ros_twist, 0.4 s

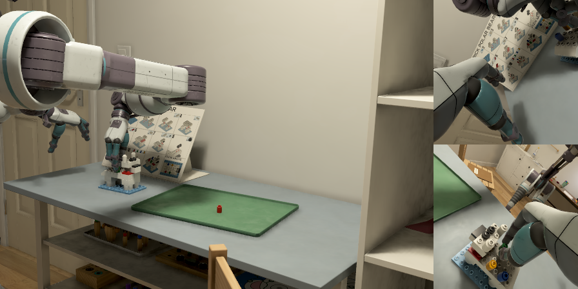R 632 -85 90, -3 0 -100, -99 -10 3, 1, tips 22 43 153, 24 74 155, 9 55 79. L 679 148 142, 40 26 -88, -84 48 -24, 119, tips 22 14 152, 30 -130 154, 6 -130 154. Camera -1048 -1081 567, 92 34 -20, 35 -94 3

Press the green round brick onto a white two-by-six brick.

right_twist: {linear: {x: 0.004, y: 0.001, z: 0.001}, angular: {x: -0.01, y: 0.07, z: 0.00}}
right_gripper: {position: 0.000}
right_thumb: {thumb_x: 0.000, thumb_y: 0.000, thumb_z: 0.000}
right_index: {index_x: 0.000, index_y: 0.000, index_z: 0.000}
right_middle: {middle_x: 0.000, middle_y: 0.000, middle_z: 0.000}
left_twist: {linear: {x: 0.000, y: 0.000, z: 0.000}, angular: {x: 0.00, y: 0.00, z: 0.00}}
left_gripper: {position: 0.119}
left_thumb: {thumb_x: 0.000, thumb_y: 0.000, thumb_z: 0.000}
left_index: {index_x: 0.000, index_y: 0.000, index_z: 0.000}
left_middle: {middle_x: 0.000, middle_y: 0.000, middle_z: 0.000}
